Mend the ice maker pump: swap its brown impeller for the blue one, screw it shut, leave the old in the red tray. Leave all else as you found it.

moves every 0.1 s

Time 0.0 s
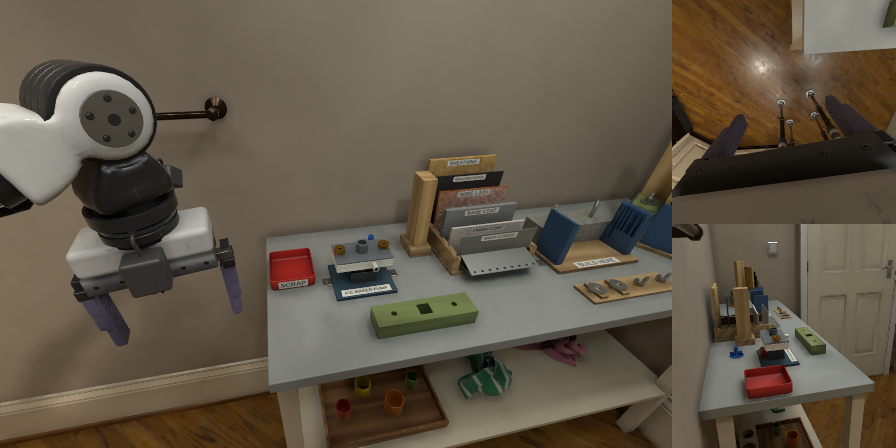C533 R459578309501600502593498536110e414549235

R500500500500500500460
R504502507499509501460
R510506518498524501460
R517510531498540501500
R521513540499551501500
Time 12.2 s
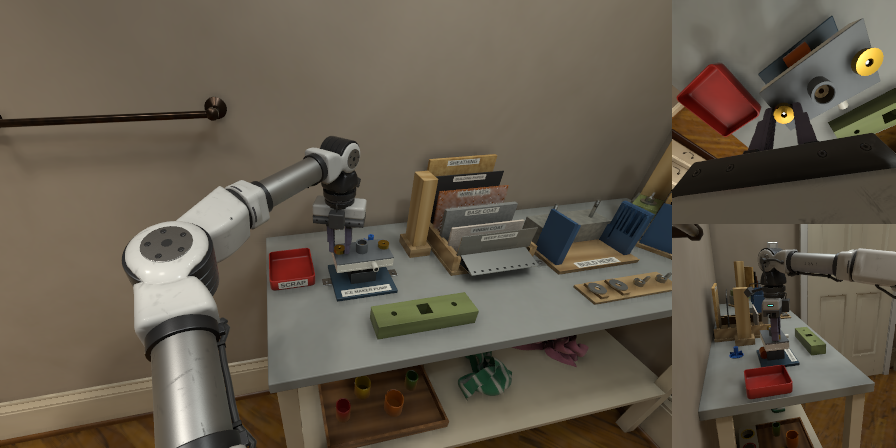C533 R504618395500600499600500493026e455565320

R499497500500434500500
R499497500500435500500
R499497500499435500500
R499497500499435500500
R499497500499435500500
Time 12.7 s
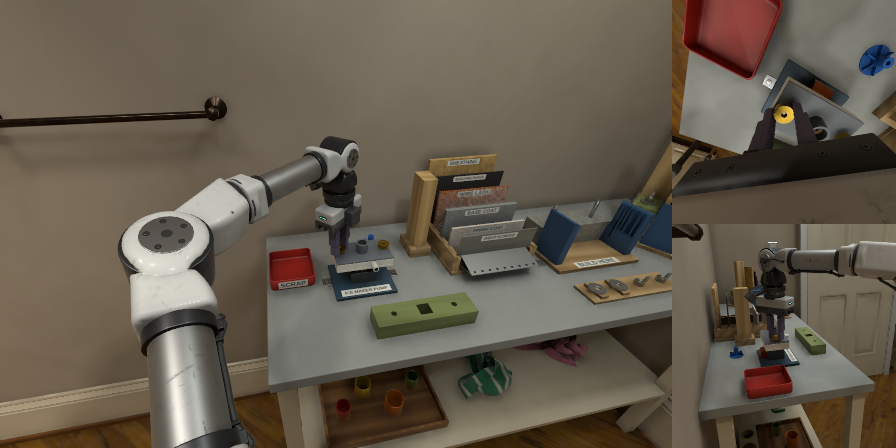C533 R504618395501600500550500587026e456561319

R499497500499435501500
R499497500499436501500
R499497500499444501500
R499497500499454500500
R499497500499473500500
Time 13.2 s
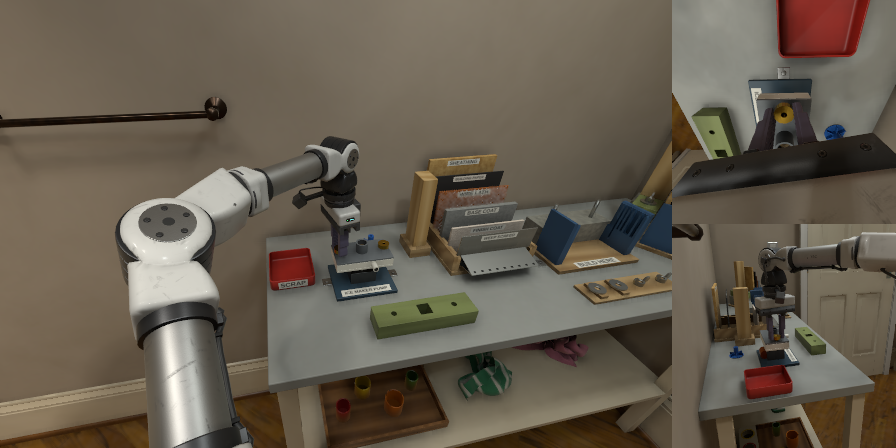C533 R504618395501600500454500589026e457557318

R499497500500489500500
R499497500500498501500
hold
hold
R499499500500500500510
R499500500500502500509
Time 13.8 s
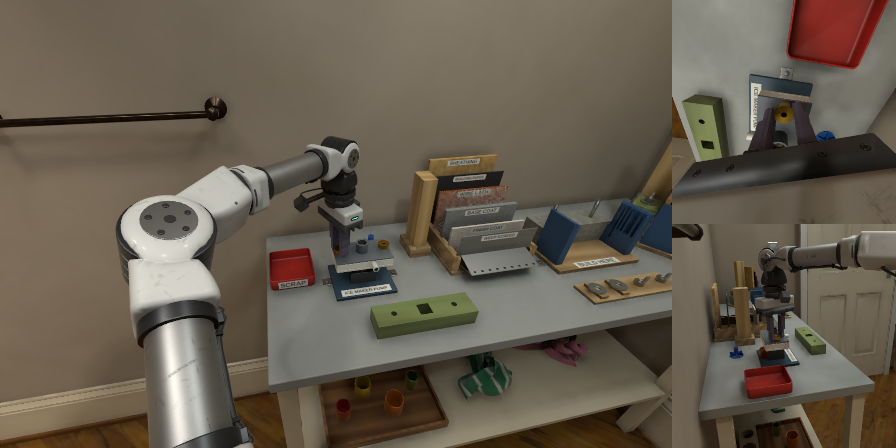C533 R504618395500600500445500584026e457556318

R499501500500516500500
R499501500500533500500
R500501500500550500500
R501500500501559500500
R501500500501564500500
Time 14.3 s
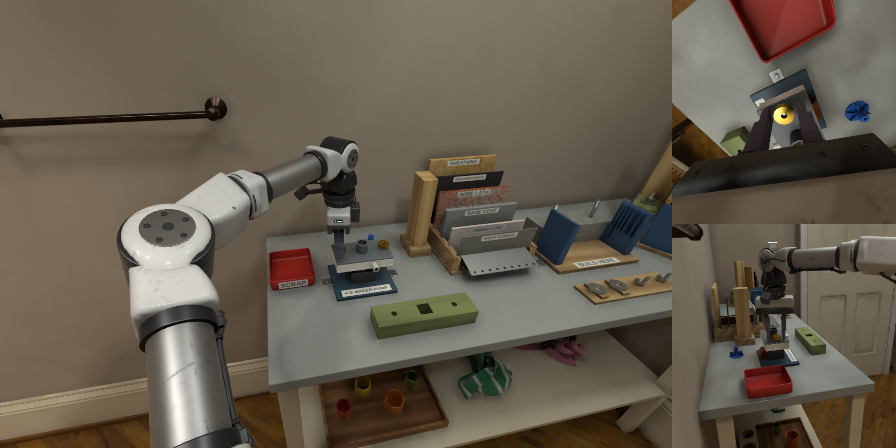C533 R504618395500600500513500599035e457559318

R500500499501565500500
R500500500501565500500
R500500500501565500500
R500500500500565500500
R500500500500565500500
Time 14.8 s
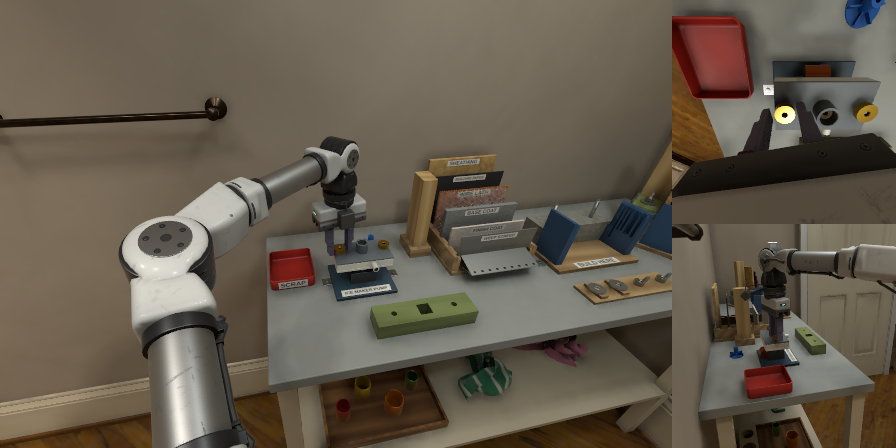C533 R504618395500600499595500531035e455564319

R500500500501565500500
R500500500501565500500
R500500500501565500500
R500500500500565500500
R500500500500565500500
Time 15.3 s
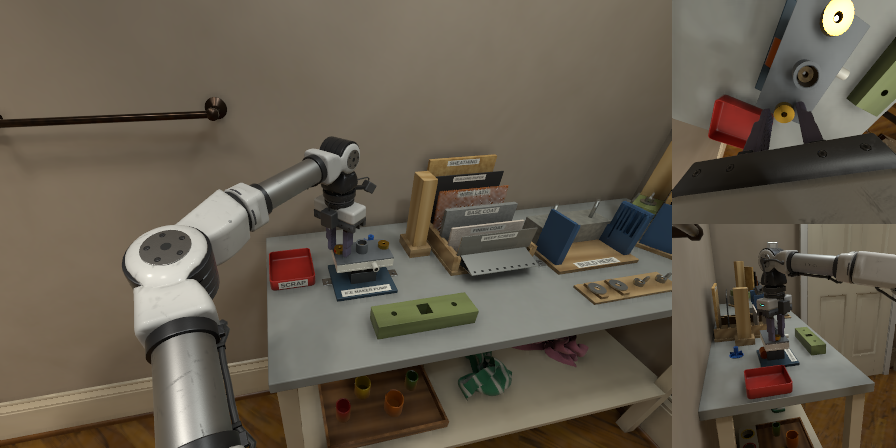C533 R504618395500600500569500428035e455567320

R500499500501565500500
R500500500501565500500
R500500500501565500500
R500500500500565500500
R500500500500565500500
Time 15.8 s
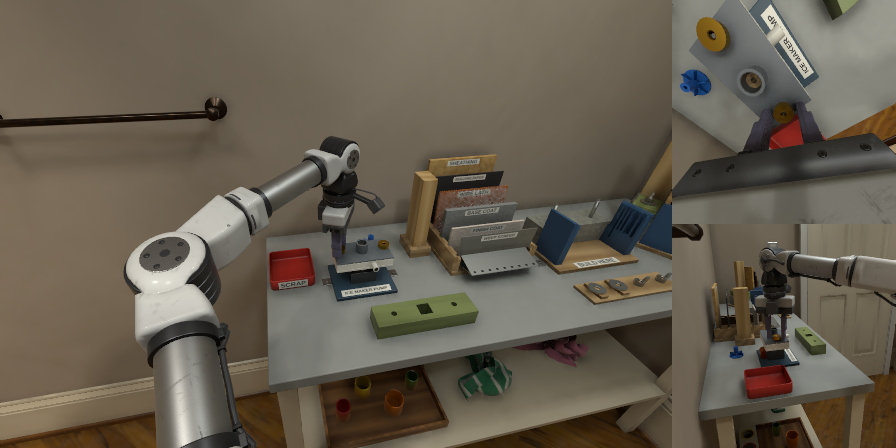C533 R504618395500600500465500406035e454570321

R500500500500565500500
R500500500501563500500
R500500500501556500500
R500500500500546500466
R500500500500527500500
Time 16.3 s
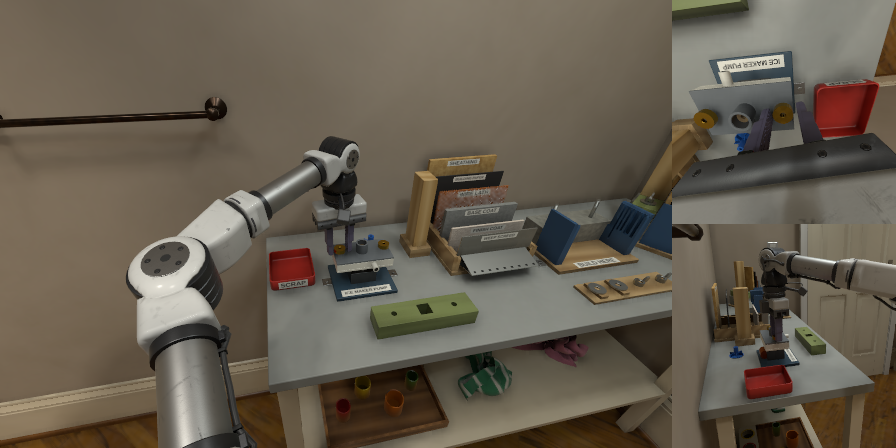C533 R504618395500600500404500473035e454572321

R500500500500508500500
R500500500500485500500
R500499500500467500500
R499499500500450500500
R499498500499441500500
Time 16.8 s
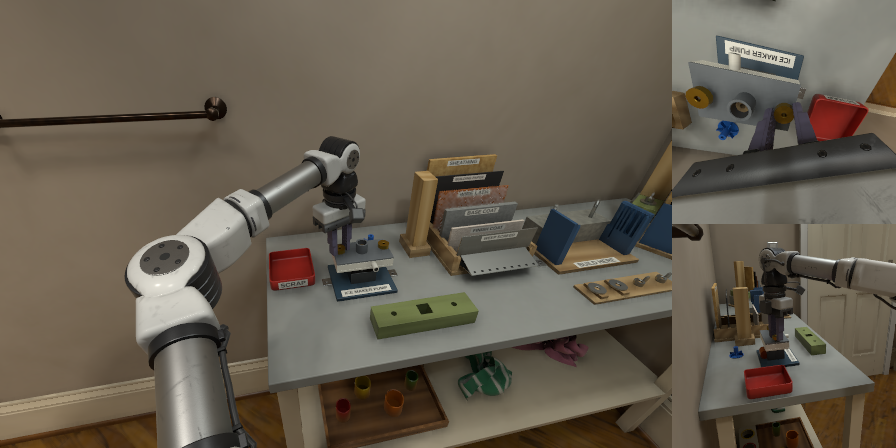C533 R505618395500600501426501433026e454571321

R499498500499436500500
R499497500499435500500
R499497500499434501500
R499497500499434500500
R499496500499435500500e501495499
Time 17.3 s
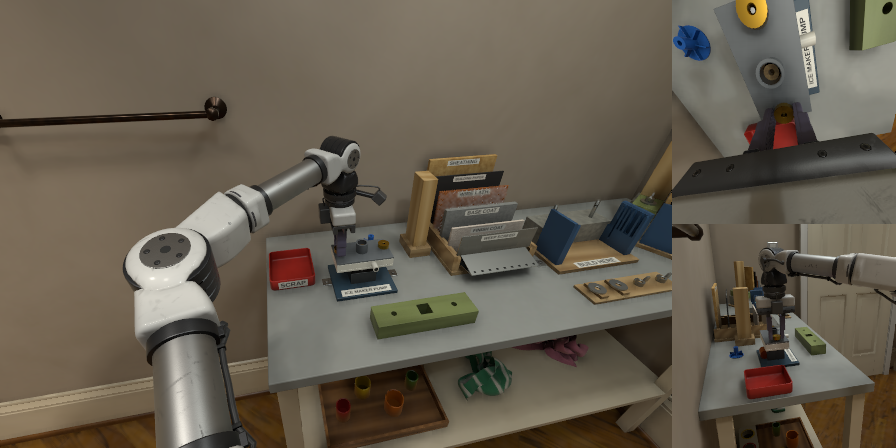C533 R505618395500600500528500404026e455569320

R499496500499435500500e501496499
R499496500499435500500
R499497500499434500500
R499497500499434500500
R499497499499435500500
